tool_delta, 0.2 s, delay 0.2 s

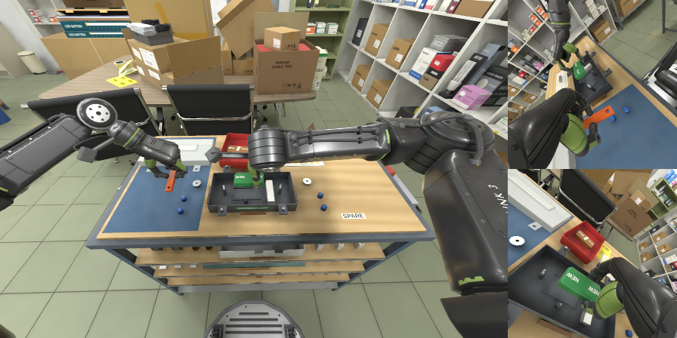R 8 401 350, 0 100 0, -1 0 100, 37, tips 15 20 124, 24 73 126, 6 73 125, -10 43 56, -22 41 51. L -236 399 346, 0 100 0, -100 0 -3, 6, tips 17 -33 106, 18 -62 108, 6 -45 63, -10 -43 56, -22 -42 50. Base. Head 0 46. Camera 495, 0 72 69, 100 0 0

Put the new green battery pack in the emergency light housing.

R505498523500501498485t506541484i497477494m499478492r500500500l501499501 L500499501500500500494t500496498i501504498m500500500r500500500l500500500 B500500500
